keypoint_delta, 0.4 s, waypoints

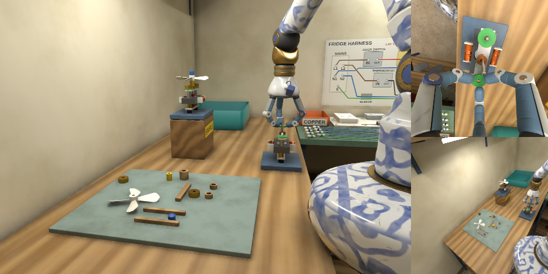R 226 184 879, 0 100 1, -84 -1 55, 21, tips 0 -20 132, 16 8 132, -15 9 132. Base. Camera 290, 0 24 97, 100 1 0

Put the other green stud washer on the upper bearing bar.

R500504500488499508513499492t500503499i497497498m503497498 B500500500
